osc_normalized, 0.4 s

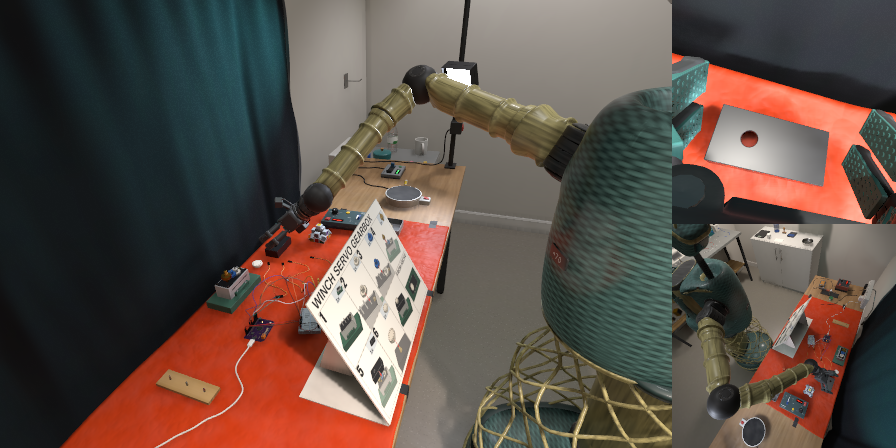R 857 -448 58, 70 -25 -67, -34 -94 0, 107. Base. Camera 594 616 701, 5 -87 -50, -100 -3 -5

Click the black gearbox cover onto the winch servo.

[0.002, -0.001, -0.151, 0.000, 0.000, 0.000, -0.84, 0.000, 0.000, 0.000]
